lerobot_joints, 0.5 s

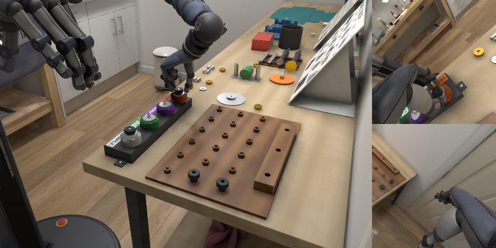R joints 97 70 -60 127 -97 97 -126, 440 -278 331, 0 0 -100, 100 0 0, 96, tips 15 -12 123, 21 106 124, 4 106 125, -13 107 122, -28 104 102. L joints 90 40 -104 91 110 -107 -146, 443 247 75, 0 0 -100, 95 -31 0, 28, tips 24 -26 124, 24 -72 126, 5 -66 124, -9 -41 57, -22 -40 53. Torso joints 712. Base. Camera 703 -587 472, -24 83 -51, 96 27 -1
{"right_j1.pos": 97.2, "right_j2.pos": 69.8, "right_j3.pos": -60.3, "right_j4.pos": 126.5, "right_j5.pos": -97.1, "right_j6.pos": 97.0, "right_j7.pos": -126.3, "right_grip.pos": 100, "right_thumb_x.pos": 14.9, "right_thumb_y.pos": -12.0, "right_thumb_z.pos": 123.1, "right_index_x.pos": 21.1, "right_index_y.pos": 105.6, "right_index_z.pos": 124.2, "right_middle_x.pos": 3.9, "right_middle_y.pos": 106.3, "right_middle_z.pos": 125.3, "right_ring_x.pos": -12.5, "right_ring_y.pos": 106.7, "right_ring_z.pos": 121.6, "right_little_x.pos": -28.1, "right_little_y.pos": 104.4, "right_little_z.pos": 102.2, "left_j1.pos": 89.5, "left_j2.pos": 40.3, "left_j3.pos": -103.7, "left_j4.pos": 91.4, "left_j5.pos": 109.7, "left_j6.pos": -107.2, "left_j7.pos": -146.2, "left_grip.pos": 29, "left_thumb_x.pos": 23.8, "left_thumb_y.pos": -25.9, "left_thumb_z.pos": 123.8, "left_index_x.pos": 23.6, "left_index_y.pos": -71.6, "left_index_z.pos": 125.8, "left_middle_x.pos": 4.6, "left_middle_y.pos": -65.6, "left_middle_z.pos": 123.9, "left_ring_x.pos": -9.3, "left_ring_y.pos": -41.5, "left_ring_z.pos": 57.4, "left_little_x.pos": -21.6, "left_little_y.pos": -39.7, "left_little_z.pos": 53.0, "t1.pos": 712.2, "forward.pos": 0.0, "left.pos": 0.0, "turn_left.pos": 0.0}

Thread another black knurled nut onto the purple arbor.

{"right_j1.pos": 97.0, "right_j2.pos": 70.0, "right_j3.pos": -60.4, "right_j4.pos": 126.7, "right_j5.pos": -97.3, "right_j6.pos": 96.7, "right_j7.pos": -126.3, "right_grip.pos": 100, "right_thumb_x.pos": 14.9, "right_thumb_y.pos": -12.0, "right_thumb_z.pos": 123.1, "right_index_x.pos": 21.1, "right_index_y.pos": 105.6, "right_index_z.pos": 124.3, "right_middle_x.pos": 3.9, "right_middle_y.pos": 106.3, "right_middle_z.pos": 125.3, "right_ring_x.pos": -12.6, "right_ring_y.pos": 106.7, "right_ring_z.pos": 121.6, "right_little_x.pos": -28.2, "right_little_y.pos": 104.3, "right_little_z.pos": 102.2, "left_j1.pos": 91.0, "left_j2.pos": 39.7, "left_j3.pos": -103.0, "left_j4.pos": 90.1, "left_j5.pos": 113.4, "left_j6.pos": -107.0, "left_j7.pos": -140.9, "left_grip.pos": 42, "left_thumb_x.pos": 15.7, "left_thumb_y.pos": -19.6, "left_thumb_z.pos": 124.3, "left_index_x.pos": 23.5, "left_index_y.pos": -74.2, "left_index_z.pos": 125.8, "left_middle_x.pos": 6.1, "left_middle_y.pos": -74.4, "left_middle_z.pos": 125.6, "left_ring_x.pos": -9.9, "left_ring_y.pos": -40.7, "left_ring_z.pos": 63.8, "left_little_x.pos": -21.3, "left_little_y.pos": -39.1, "left_little_z.pos": 56.8, "t1.pos": 714.2, "forward.pos": 0.0, "left.pos": 0.0, "turn_left.pos": 0.0}
